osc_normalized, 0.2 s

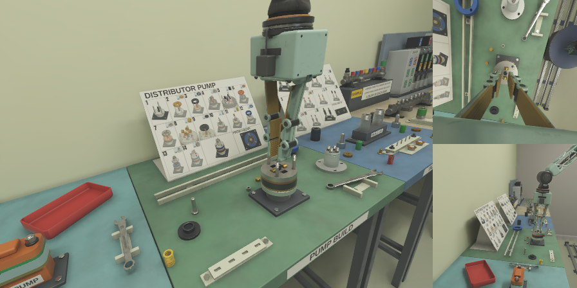R 634 -408 139, 3 -4 -100, -63 77 -5, 19. Base. Camera 695 54 344, 17 -91 -37, -99 -15 -9

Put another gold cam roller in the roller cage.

[-0.001, -0.088, 0.100, 0.015, 0.002, 0.216, 0.78, 0.000, 0.000, 0.000]
